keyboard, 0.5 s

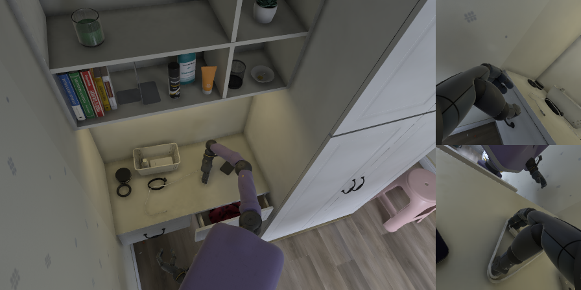R 87 1677 898, -1 100 -1, -28 -1 -96, 83, tips 18 -10 104, 26 97 105, 7 97 105. L -114 1626 410, -12 21 97, 99 0 13, 36, tips 17 -15 106, 26 -66 107, 7 -66 107. Camera 1688, 8 83 55, 100 -9 0

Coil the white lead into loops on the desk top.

R> a9 w1 e41 j1 thumb 1 -1 -1 index 0 -4 3 middle 0 -4 1 L> x1
